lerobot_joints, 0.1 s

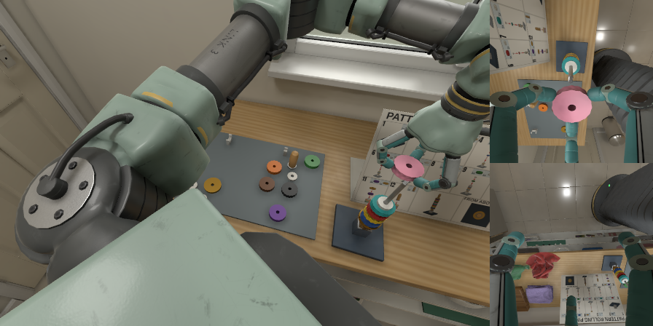R joints -13 128 21 106 -85 102 84, 385 -401 465, 0 0 -100, 0 100 0, 142, tips 0 -82 147, 71 41 147, -71 41 147. L joints 104 19 -98 96 -110 104 -74, 489 47 320, 0 0 -100, -45 -89 0, 50, tips 0 34 137, 28 -16 136, -28 -16 136. Torso joints 445. Base. Head 48 52. Camera 76 54 693, 40 45 -79, 74 -67 0
{"right_j1.pos": -12.6, "right_j2.pos": 127.8, "right_j3.pos": 21.2, "right_j4.pos": 106.0, "right_j5.pos": -84.9, "right_j6.pos": 101.8, "right_j7.pos": 84.0, "right_grip.pos": 100, "right_thumb_x.pos": 0.0, "right_thumb_y.pos": -81.8, "right_thumb_z.pos": 146.7, "right_index_x.pos": 70.7, "right_index_y.pos": 40.8, "right_index_z.pos": 146.7, "right_middle_x.pos": -70.7, "right_middle_y.pos": 40.8, "right_middle_z.pos": 146.7, "left_j1.pos": 104.0, "left_j2.pos": 19.2, "left_j3.pos": -97.6, "left_j4.pos": 95.9, "left_j5.pos": -110.0, "left_j6.pos": 103.9, "left_j7.pos": -73.8, "left_grip.pos": 35, "left_thumb_x.pos": 0.0, "left_thumb_y.pos": 33.6, "left_thumb_z.pos": 137.1, "left_index_x.pos": 28.4, "left_index_y.pos": -15.6, "left_index_z.pos": 136.3, "left_middle_x.pos": -28.2, "left_middle_y.pos": -15.8, "left_middle_z.pos": 136.2, "t1.pos": 445.0, "forward.pos": 0.0, "left.pos": 0.0, "turn_left.pos": 0.0, "pan.pos": 48.1, "tilt.pos": 52.5}

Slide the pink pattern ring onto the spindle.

{"right_j1.pos": -12.6, "right_j2.pos": 127.8, "right_j3.pos": 21.2, "right_j4.pos": 105.9, "right_j5.pos": -84.9, "right_j6.pos": 101.8, "right_j7.pos": 84.0, "right_grip.pos": 100, "right_thumb_x.pos": 0.0, "right_thumb_y.pos": -81.8, "right_thumb_z.pos": 146.7, "right_index_x.pos": 70.7, "right_index_y.pos": 40.8, "right_index_z.pos": 146.8, "right_middle_x.pos": -70.7, "right_middle_y.pos": 40.8, "right_middle_z.pos": 146.8, "left_j1.pos": 103.1, "left_j2.pos": 17.8, "left_j3.pos": -98.0, "left_j4.pos": 93.8, "left_j5.pos": -110.3, "left_j6.pos": 103.3, "left_j7.pos": -74.3, "left_grip.pos": 24, "left_thumb_x.pos": 0.0, "left_thumb_y.pos": 28.4, "left_thumb_z.pos": 135.4, "left_index_x.pos": 23.1, "left_index_y.pos": -11.8, "left_index_z.pos": 134.2, "left_middle_x.pos": -23.1, "left_middle_y.pos": -12.7, "left_middle_z.pos": 134.1, "t1.pos": 445.0, "forward.pos": 0.0, "left.pos": -0.2, "turn_left.pos": 0.0, "pan.pos": 48.1, "tilt.pos": 52.5}
